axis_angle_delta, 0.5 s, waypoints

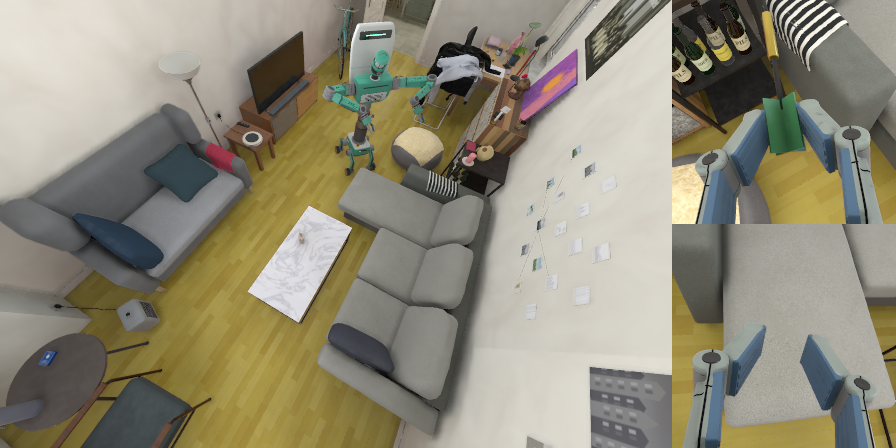R 534 -182 1021, 70 38 -60, 47 -88 0, 28. L 509 407 1018, 75 30 -59, 38 -93 1, 20. Base. Camera 2097 -1242 2538, -41 22 -89, 33 94 8

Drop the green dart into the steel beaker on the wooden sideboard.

right position: 0.0 -0.2 0.0; rotation: 0.94 -0.25 0.24 0.2
left position: 0.0 -0.2 0.1; rotation: 0.84 0.20 0.51 0.2; gripper: 0.0
base: -1.2 6.9 5.6
